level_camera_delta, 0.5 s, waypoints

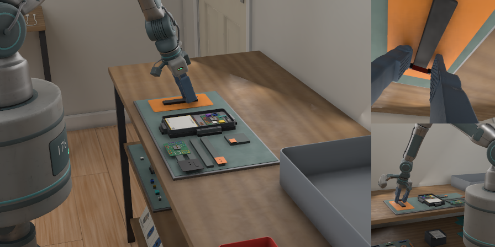R -21 674 1846, 28 94 20, -32 -11 94, 33. Base. Camera 706, -1 39 92, 100 4 0

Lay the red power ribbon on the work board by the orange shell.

R501504499501501500498 B500500500
